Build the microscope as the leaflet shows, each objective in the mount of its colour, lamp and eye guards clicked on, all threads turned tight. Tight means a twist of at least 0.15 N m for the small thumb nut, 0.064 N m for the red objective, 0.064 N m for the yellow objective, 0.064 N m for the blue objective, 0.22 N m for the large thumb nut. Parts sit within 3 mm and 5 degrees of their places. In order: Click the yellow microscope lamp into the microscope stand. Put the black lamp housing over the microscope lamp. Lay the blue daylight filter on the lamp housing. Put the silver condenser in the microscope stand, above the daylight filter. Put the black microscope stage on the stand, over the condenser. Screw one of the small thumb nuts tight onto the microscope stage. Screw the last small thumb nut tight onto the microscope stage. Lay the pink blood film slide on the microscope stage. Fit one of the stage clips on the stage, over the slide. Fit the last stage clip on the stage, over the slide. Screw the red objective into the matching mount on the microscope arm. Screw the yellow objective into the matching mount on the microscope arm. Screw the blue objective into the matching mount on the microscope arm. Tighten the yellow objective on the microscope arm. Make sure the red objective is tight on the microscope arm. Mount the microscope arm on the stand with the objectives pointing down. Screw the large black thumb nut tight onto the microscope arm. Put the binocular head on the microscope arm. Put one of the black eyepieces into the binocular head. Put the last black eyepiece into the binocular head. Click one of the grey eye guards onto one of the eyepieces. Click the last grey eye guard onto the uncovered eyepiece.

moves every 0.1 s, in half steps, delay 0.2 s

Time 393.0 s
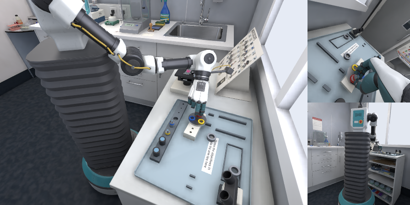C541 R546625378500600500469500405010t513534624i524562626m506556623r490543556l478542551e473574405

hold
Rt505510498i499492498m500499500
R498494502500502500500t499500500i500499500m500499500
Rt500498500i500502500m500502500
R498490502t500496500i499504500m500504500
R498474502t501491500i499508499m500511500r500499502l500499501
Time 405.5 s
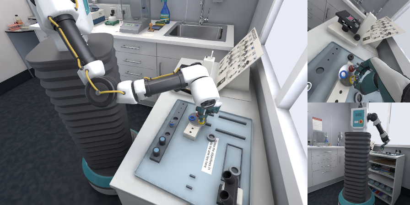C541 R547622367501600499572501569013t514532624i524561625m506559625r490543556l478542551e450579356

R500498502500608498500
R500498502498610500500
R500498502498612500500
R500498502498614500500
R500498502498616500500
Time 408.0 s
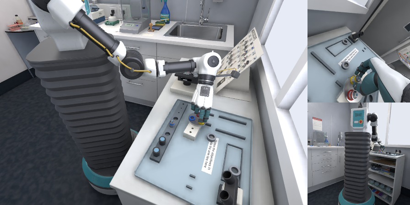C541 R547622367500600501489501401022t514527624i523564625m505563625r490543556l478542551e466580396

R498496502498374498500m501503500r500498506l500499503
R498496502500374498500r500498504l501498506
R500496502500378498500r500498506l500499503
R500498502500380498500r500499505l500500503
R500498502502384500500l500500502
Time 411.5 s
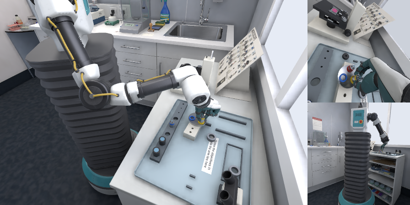C541 R546623367500600501589500546013t515533624i524560625m506562625r490540560l479540554e445582359

R500494502498610498500
R500496502498614500500
R500496502498616502500
R498496502498622502500r499501499l500501499
R498496502498624500500
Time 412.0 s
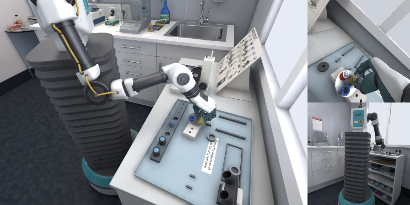C541 R546623367500600501589500455013t515533624i524560626m506562625r490541557l479541552e446589382

R498496502498620502500
R498494502498620502500r500502499
R498494502498620502500
R498494502498620502500
R496494501500596500500
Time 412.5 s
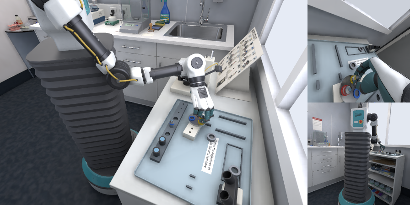C541 R546623367500600501503501400013t516533624i524560626m506561625r490542556l478542551e467579397

R496494501500550500500
hold
R496494501500502500500t500507498i499496498m500496498
Rt500508497i499495498
Rt500510497m500495498
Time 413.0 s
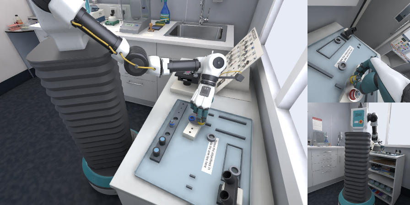C541 R546622367500600500451500413014t516532624i524560625m506561625r490543556l478542551e478570398

Rt500506498i499497499m500497499
R500494502500498500500t500502500i500499500m500499500
R500494502500490500500t500499500i500501500m500501500
R499494504500454500500t500497500i500503500m500503500
R499496504500414498500t500496500i500504500m500504500
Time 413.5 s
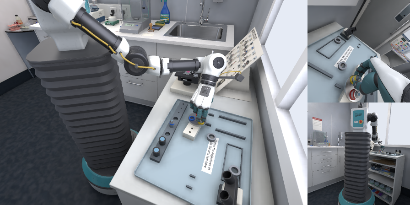C541 R546622367500600500452500412015t516531624i524561625m507562625r490543556l478542551e478571398

R497498504500388498500t500497500i500503500
R496496501498380500500
R496496499498378500500
R498498500500380500500i500501500r500498504l501498502
R498498500500380498500r500499504l501497503
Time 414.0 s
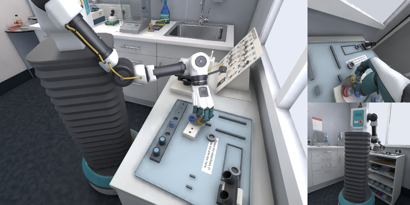C541 R546622367500600500532500405023t515528624i524565625m507566626r490543556l478542551e456586393

R498498502500380498500r500498507l500498505
R498496502500384498500
R500496502500388500500r500500504l500500502
R500496502502390500500r500500502l501500502
R500498502502394500500r500500502
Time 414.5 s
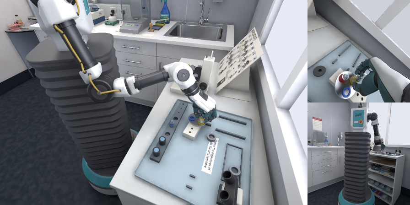C541 R546622367500600499598500479024t515527624i524565625m507566626r490541563l478539556e443587371

R500496500502396500500l501500502
R500496500502398500500r500500502l500500502
R500496500502400500500
R500496502502398502500
R500494502502396502500
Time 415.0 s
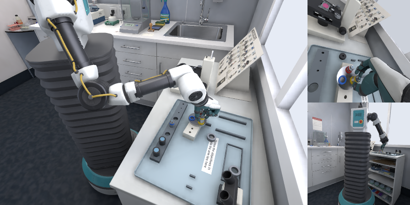C541 R546622367501600499576500566024t515527624i524565625m507566626r490541566l479539559e452577356

R500494502502400500500
R500496502502410500500
R498496502500416500500
R495494503500442502500
R494494503500474502500
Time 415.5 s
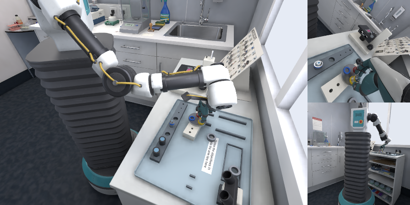C541 R547623367501600500501500600023t515527624i524565625m506565625r490541566l478539559e476565365

Rm500502500
Rm500503500
hold
Rm501504501
Rt500505500i499495500m501498501
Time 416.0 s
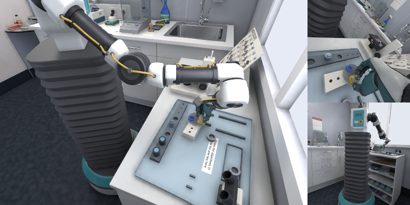C541 R547622367500600501483499599023t515527624i524566625m506564624r490541566l478539559e480562367

R493498505
R491498505i500494500m500497501
Rt500499500i500495500m500496501
R495496503500514500500i500495500m500501501
R496498501500548500500i500494500m500501500
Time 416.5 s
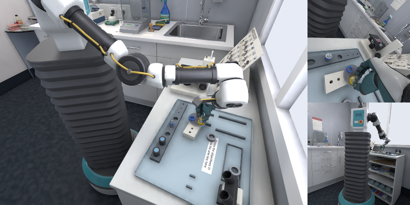C541 R546622367500600500483500599016t514529625i524560626m506561625r490541566l478539559e479563367

R496498499498576500500t501504499i500499499m500498499
R496496499500592500500t501509498i499498498m500495498r500500499l500500499
R498494502500600498500t501512497i498496498m499493498r500500497l501500497
R498496502500606498500t501512497i499494498m499492497
R498496502500606498500r500500497l501501497
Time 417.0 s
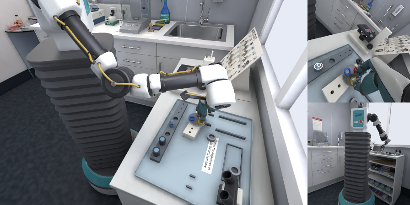C541 R546622367499600500535500594014t515530624i524557625m507561626r490541566l478539559e460574357

R498494502500602498500r500500497l501501497
R500496502500604498500
R500496502500604498500m500491496r500500497l500500498
R500496502498608500500
R498494502498610500500r500500497l500500498
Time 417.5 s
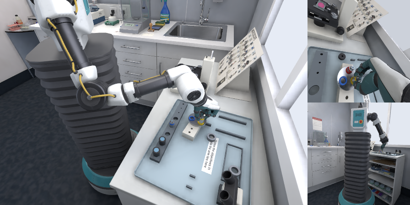C541 R546623367500600501596500530013t514531624i524556625m506561626r490541561l479540554e443584362

R497494504498612500500
R498496502498616500500
R500498502498620502500i499496498r500501498l500501499
R499498504498624502500
R497496504498624502500
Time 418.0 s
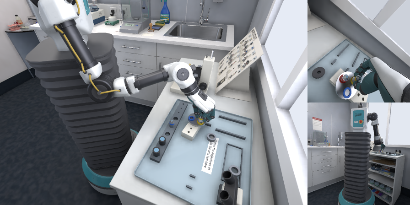C541 R546622367501600501578500438013t515531624i524556625m506561626r490541558l479540552e449589387

R497496506500620500500i498496499r499501499l500501499
R497496506500622500500
R499496506500622502500
R497494504498596502500
R497492504498552502500
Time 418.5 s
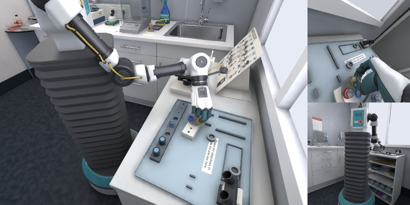C541 R546623367501600501483501401013t515531624i524557625m506561626r490542556l478541551e472576397

hold
hold
hold
Rt500505499i500498499m500495498
R500494500500490500500t500501500i500501500m500499500
